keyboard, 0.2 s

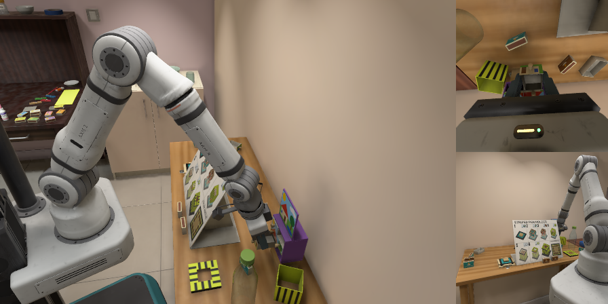R 114 642 537, 30 95 6, -19 0 98, 41. Base. Camera 734, 2 55 84, 100 -3 0

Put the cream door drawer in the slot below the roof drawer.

> x2
